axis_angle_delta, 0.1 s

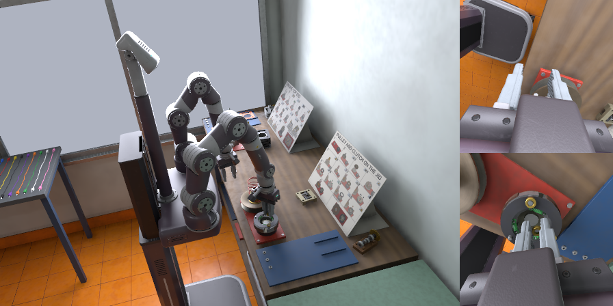R 344 -89 104, 1 -1 -100, 66 -75 1, 14. L 233 190 130, 0 0 -100, 99 17 0, 39. Base. Camera 43 -1288 1188, 12 84 -53, 97 -21 -11

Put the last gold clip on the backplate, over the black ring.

right position: -3.7 1.9 0.4; rotation: 0.06 0.07 -1.00 8.0; gripper: 0.0
left position: 0.0 0.0 0.0; rotation: 0.43 -0.90 -0.04 0.1
base: 0.0 0.0 0.0
